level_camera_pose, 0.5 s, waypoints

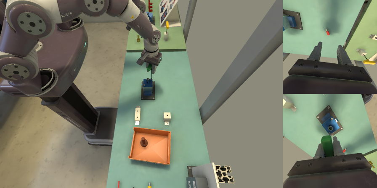R 23 575 519, 0 100 0, -88 0 48, 24. L 11 553 740, 19 98 2, 5 -3 100, 50. Base. Camera 1602, -5 85 53, 100 6 0
R506644380500600500412500548024 L503638435519598502505497600050 B500500500

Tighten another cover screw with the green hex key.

R506644380500600500417500444000
